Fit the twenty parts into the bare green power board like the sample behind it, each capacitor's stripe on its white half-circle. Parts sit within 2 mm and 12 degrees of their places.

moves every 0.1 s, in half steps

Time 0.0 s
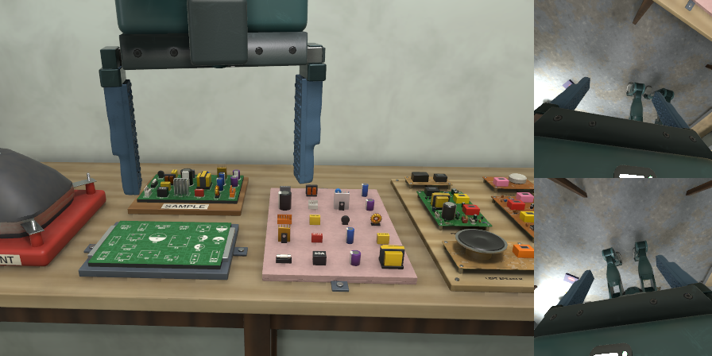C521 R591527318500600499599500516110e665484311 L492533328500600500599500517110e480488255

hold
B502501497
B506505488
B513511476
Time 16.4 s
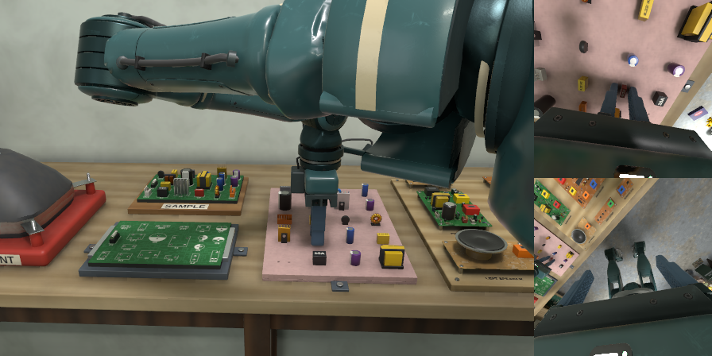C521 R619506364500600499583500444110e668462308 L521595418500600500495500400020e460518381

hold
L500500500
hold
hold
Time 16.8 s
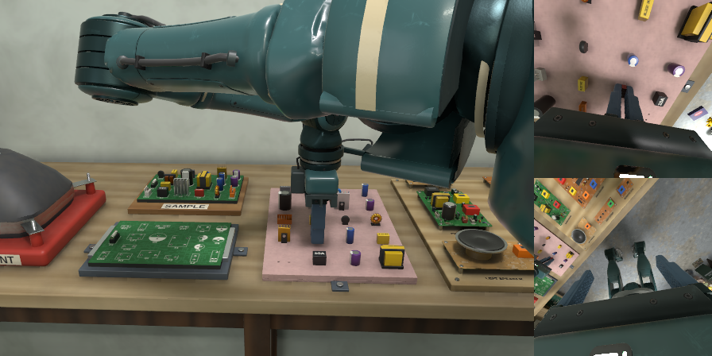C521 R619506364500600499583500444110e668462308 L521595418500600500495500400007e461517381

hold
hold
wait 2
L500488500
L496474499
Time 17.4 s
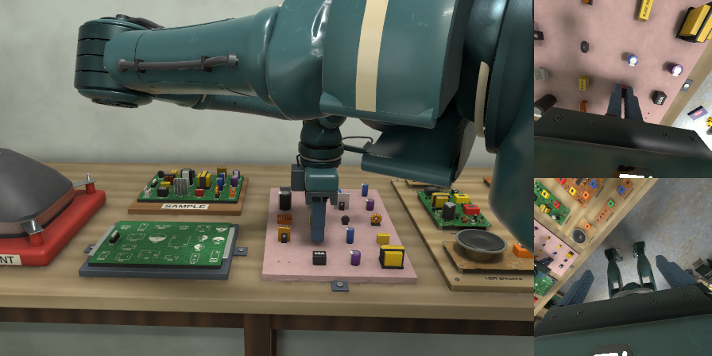C521 R619506364500600499583500444110e668462308 L521593418500600500495500400007e460518381

L478450494
L453434487
L418440477500500500500e475582405
L389458470e479568392
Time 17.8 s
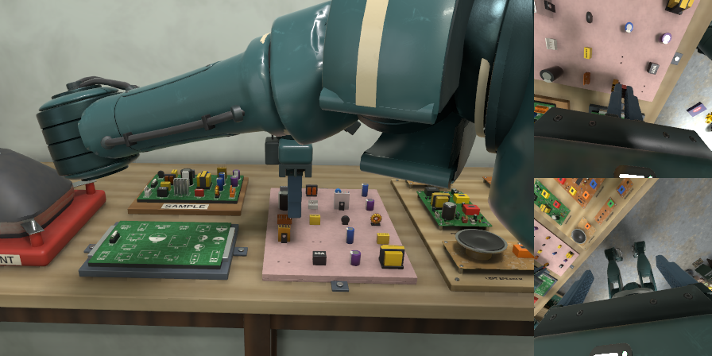C521 R619506364500600499583500444110e668462308 L509581415501600500495500400007e456533366

L374480467e484554389
L369494466e490538394
L369504469
L374514470
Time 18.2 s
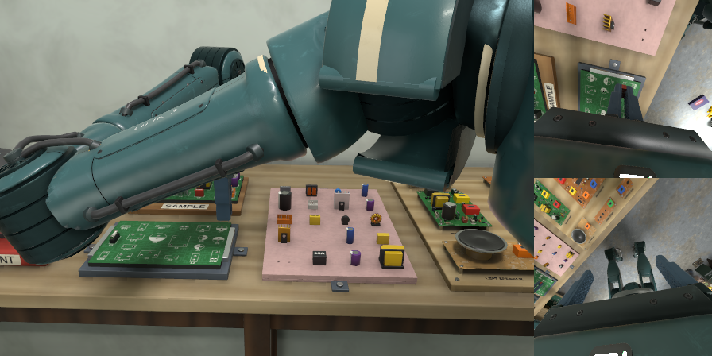C521 R619506364500600499583500444110e668462308 L481580408500600500495500400007e453543343

L388532472
L408546476
L443548486
L473540494
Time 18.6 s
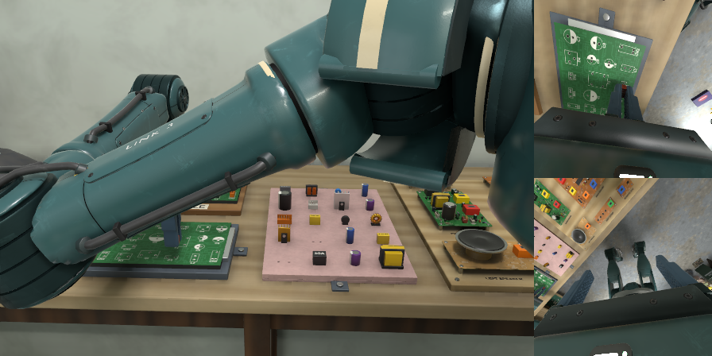C521 R619506364500600499583500444110e668462308 L465589404500600499495499400007e454545331

L493522499
hold
L500500500
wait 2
L500504500
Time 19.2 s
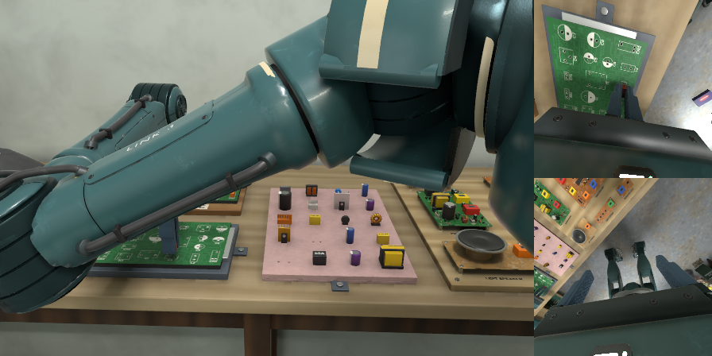C521 R619506364500600499583500444110e668462308 L464590404500600500495500400007e455545330

L500506500
L500508500
L500508500
L500506500
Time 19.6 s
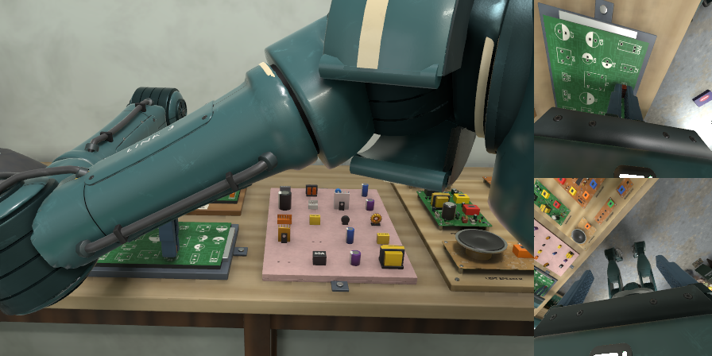C521 R619506364500600499583500444110e668462308 L464592404500600500495500400007e455545330

L500506500
L500506500
L500506500
hold
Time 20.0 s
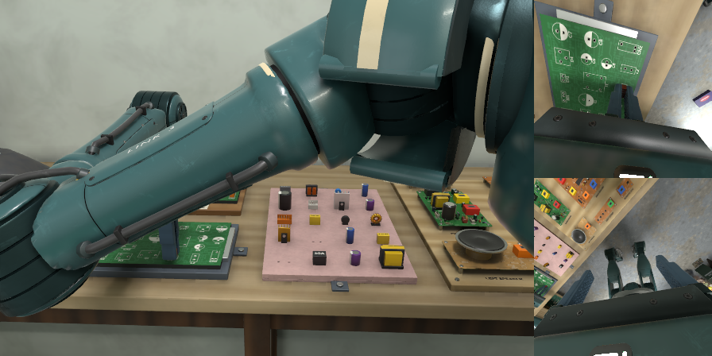C521 R619506364500600499583500444110e668462308 L464593404499600500495500400007e455546330

hold
L500502500500500500510
L500502500500500500508
hold
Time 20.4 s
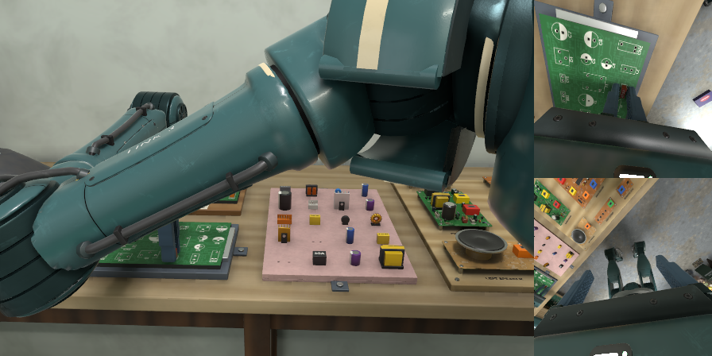C521 R619506364500600499583500444110e668462308 L464593404499600500495500400015e455546330

hold
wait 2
L501488499
L503470500
L510446509
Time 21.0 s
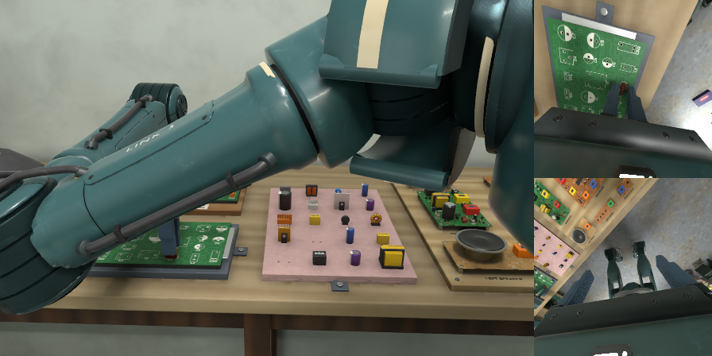C521 R619506364500600499583500444110e668462308 L465589404500600500495500400015e455545330

L525434523500500500503
L555454547
L582482571
L593496582e500470608
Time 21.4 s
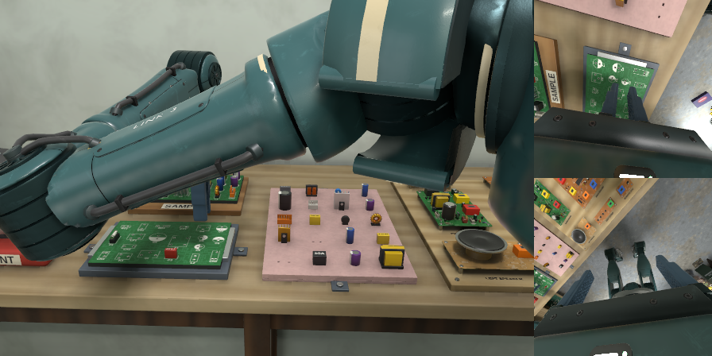C521 R619506364500600499583500444110e668462308 L478581416499600500495500400018e453542344

L595498583e504458612
L596500581e513448614
L598500583e522430616
L595500580e530406613
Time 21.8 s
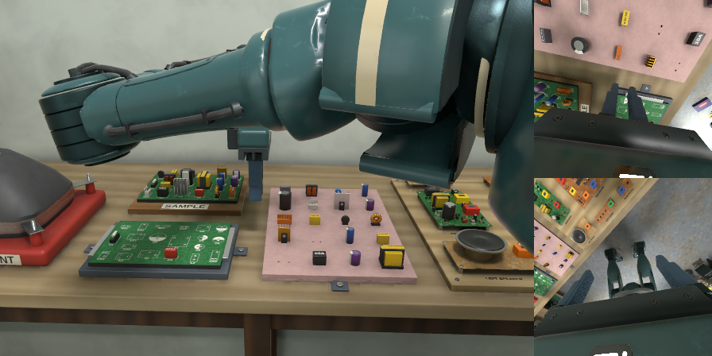C521 R619506364500600499583500444110e668462308 L499581433499600499495499400018e456530369

L589500578
L583498575e564360606
L580498572e586376596
L586502572e604412588
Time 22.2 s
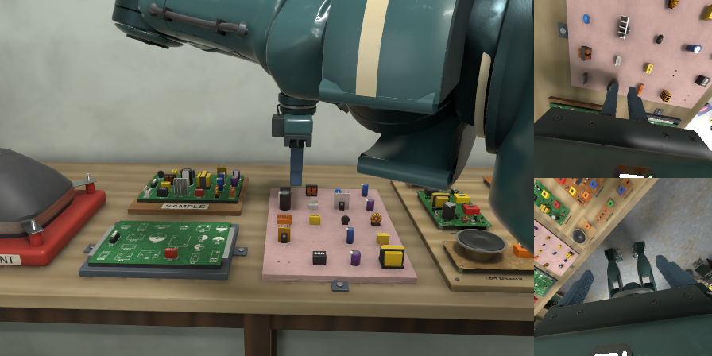C521 R619506364500600499583500444110e668462308 L516581449499600499495499400018e470503392

L593506579e625432583
L593516576e633458574
L580530567501500499500e623484557
L561540549e598506540
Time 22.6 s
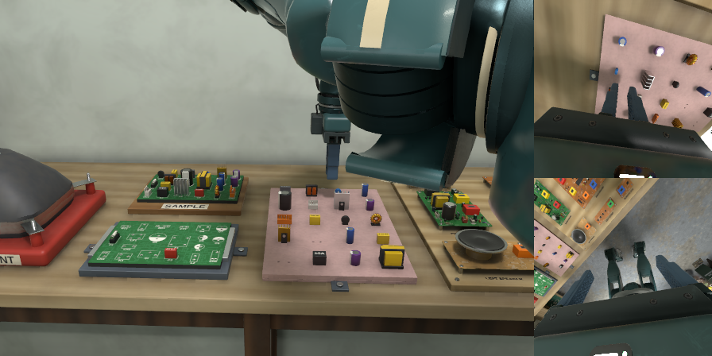C521 R619506364500600499583500444110e668462308 L534585464499600499495499400018e497493407

L536540529e574506526
L515530513e552494511
L503514506
hold
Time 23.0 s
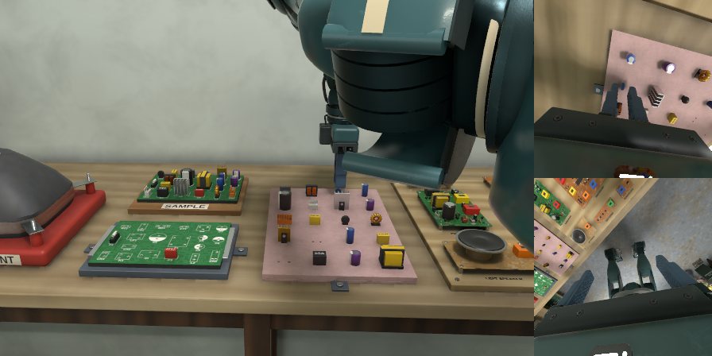C521 R619506364500600499583500444110e668462308 L537590466499600500495500400018e509493411

hold
hold
hold
L499510499e516496503
L499522499499500499500e537490504
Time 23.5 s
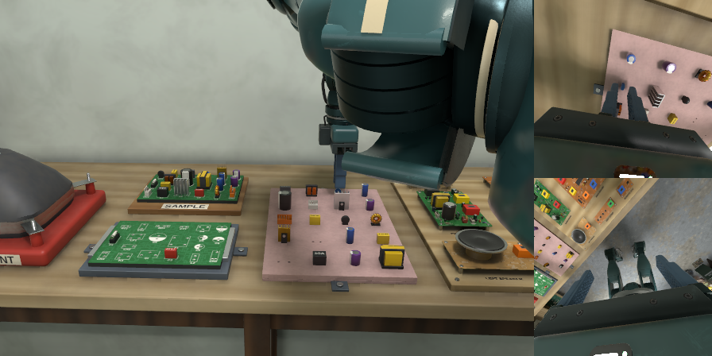C521 R619506364500600499583500444110e668462308 L537591466499600500495500400018e510493411

L503528494497502500500e565486505
L500522497500500500500e581482503
L497508503e557486500
L499500504503500500482
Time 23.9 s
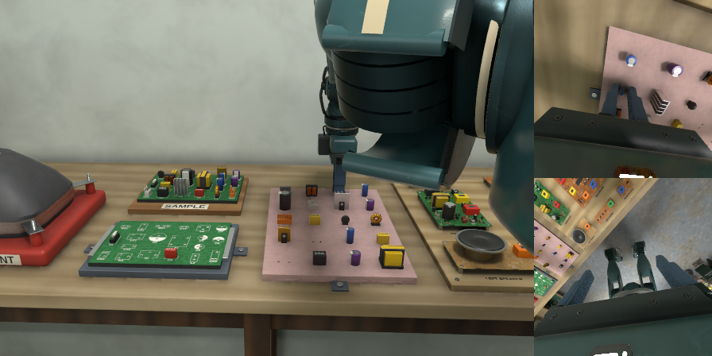C521 R619506364500600499583500444110e668462308 L537595466499600500495500400018e523490412

hold
hold
L500500500
hold
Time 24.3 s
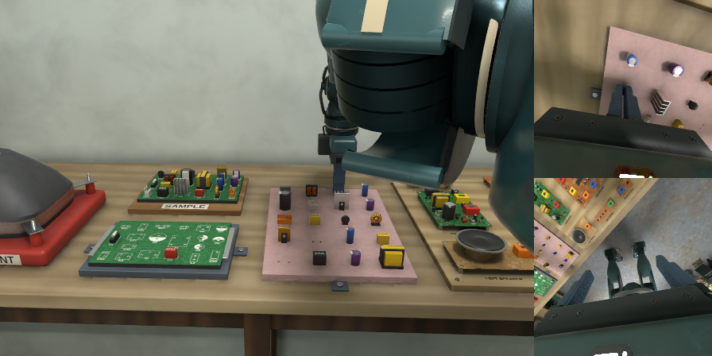C521 R619506364500600499583500444110e668462308 L537595466499600500494500400005e523490412

hold
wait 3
L500490500
L497478500
L483458492e463470488
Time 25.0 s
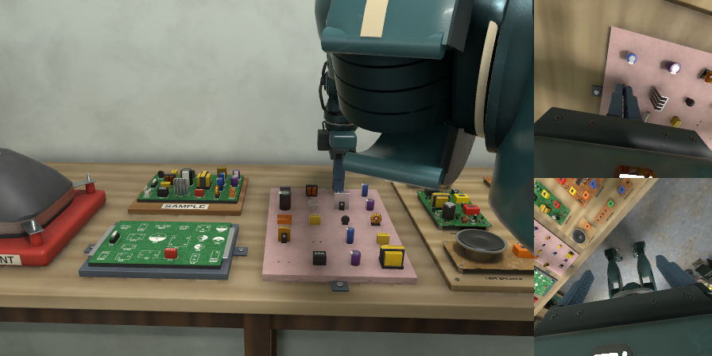C521 R619506364500600499583500444110e668462308 L536592466499600500494500400004e523488411

L461444481e432456479
L430446464e399456468
L405460453e375470457
L394480445e374486451
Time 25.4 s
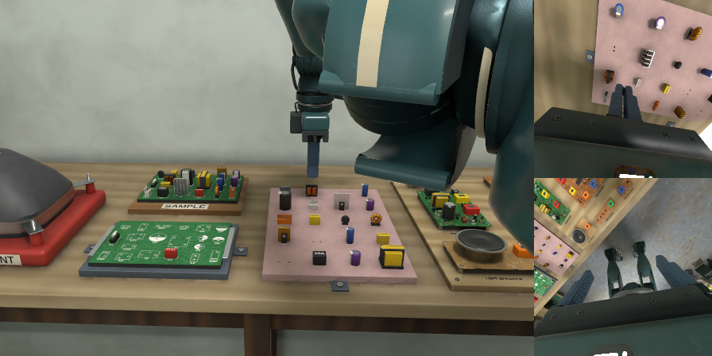C521 R619506364500600499583500444110e668462308 L520582458500600501494501400004e502480404

L391494442e398488449
L391500442e416486446
L391500442e428488446
L388500442e438486444
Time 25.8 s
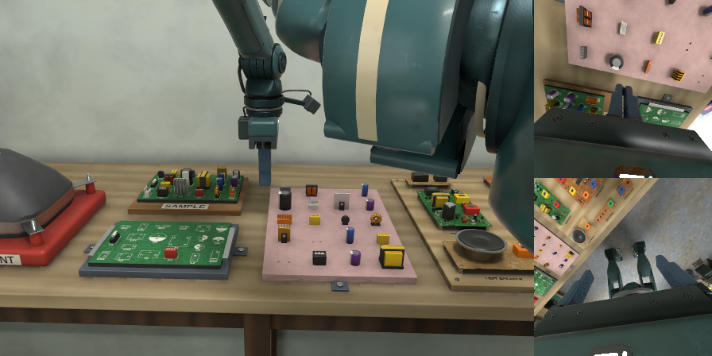C521 R619506364500600499583500444110e668462308 L497581445500600500494500400004e482477392

L388502442499498501500e448486445
L388504442e458486448
L389508443e466488454
L401522451e471500466
